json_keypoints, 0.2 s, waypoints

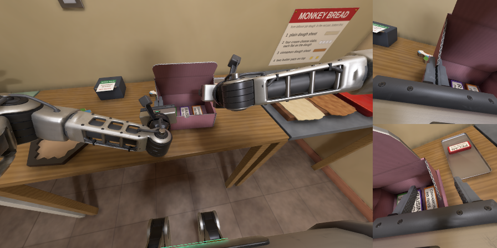R 510 -148 942, 84 -2 -54, -5 -100 -4, 79. L 516 55 917, 99 5 -9, 6 -100 3, 2. Base. Head -6 48. Camera 118 -8 1212, 66 -7 -74, -11 -99 0
{"right": {"points": [409.2, -145.4, 1006.2, 512.9, -98.6, 943.8, 507.8, -197.4, 939.6]}, "left": {"points": [396.2, 48.8, 928.6, 516.1, 44.2, 917.7, 514.9, 66.0, 916.9]}, "base": [0.0, 0.0, 0.000], "head": [-0.106, 0.839]}

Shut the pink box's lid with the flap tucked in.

{"right": {"points": [407.2, -145.2, 1007.2, 511.0, -98.4, 944.8, 505.7, -197.1, 940.6]}, "left": {"points": [396.2, 48.7, 928.2, 516.1, 45.1, 916.7, 514.9, 65.1, 916.0]}, "base": [0.2, 0.0, 0.000]}
